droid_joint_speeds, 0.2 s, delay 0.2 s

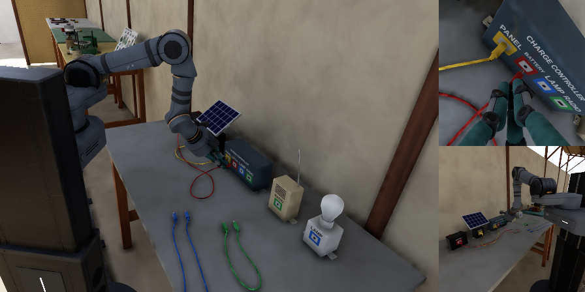R joints 5 79 63 123 140 53 -108, 356 -452 59, 37 -53 -76, 43 -63 65, 8. Torso joints 862. Base. Camera -638 -494 690, 87 6 -48, 10 -99 7

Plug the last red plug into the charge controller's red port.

[0.04, -0.10, 0.00, -0.09, 0.04, -0.09, 0.08, 1.00, 0.000, 0.000, 0.000, 0.00]
